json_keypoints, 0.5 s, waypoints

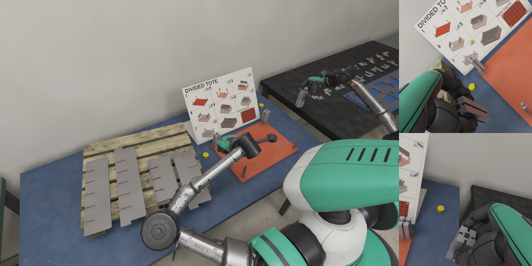R 600 -450 205, 13 27 -95, 95 -32 4, 21, tips 15 28 124, 24 64 125, 7 64 125, -10 42 56, -22 42 51. L 473 78 189, 3 -1 -100, -98 17 -3, 21, tips 15 -27 124, 24 -63 126, 7 -64 125, -10 -42 56, -22 -41 51. Base. Camera 76 431 858, 61 -33 -72, -48 -88 -1
{"right": {"points": [584.6, -481.8, 319.8, 580.8, -443.1, 204.4, 620.0, -456.1, 206.1], "thumb": [15.5, 27.5, 124.2], "index": [24.0, 63.7, 125.1], "middle": [6.6, 64.2, 125.0], "ring": [-10.4, 42.5, 56.3], "little": [-21.8, 41.5, 51.2]}, "left": {"points": [469.3, 79.4, 309.2, 452.7, 81.9, 188.6, 493.6, 74.9, 190.0], "thumb": [15.3, -26.9, 124.4], "index": [24.1, -62.9, 125.9], "middle": [6.6, -63.9, 125.1], "ring": [-9.6, -42.0, 56.0], "little": [-21.8, -41.3, 50.9]}, "base": [0.0, 0.0, 0.000]}

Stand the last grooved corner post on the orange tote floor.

{"right": {"points": [503.5, -407.1, 321.1, 498.8, -369.8, 206.4, 525.1, -372.6, 207.5], "thumb": [16.1, 39.3, 121.0], "index": [22.7, 58.1, 123.3], "middle": [6.3, 58.8, 123.1], "ring": [-10.1, 42.3, 56.3], "little": [-21.0, 40.6, 51.8]}, "left": {"points": [447.0, 6.8, 308.8, 436.6, 7.0, 188.5, 463.5, 7.7, 189.2], "thumb": [16.1, -38.2, 121.7], "index": [22.9, -55.4, 123.9], "middle": [6.3, -58.7, 123.2], "ring": [-9.7, -42.1, 55.8], "little": [-21.4, -41.3, 50.8]}, "base": [-0.1, 0.0, 0.000]}
